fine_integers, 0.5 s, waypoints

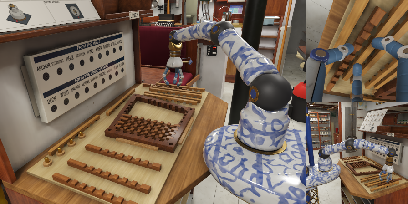R 497 -429 58, 0 8 -100, -1 100 8, 42, tips 0 -15 147, 31 18 146, -31 18 147. Base. Camera 143 676 487, 37 -83 -43, -92 -39 -2
49739,-42908,5796,131,-31359,-1273,4182,0,-1523,14666,3118,1775,14632,-3056,1830,14659,0,0,0

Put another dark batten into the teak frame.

49936,-43107,4382,130,-31348,-1218,4189,0,-1467,14658,3104,1758,14632,-3035,1837,14655,2,-11,0
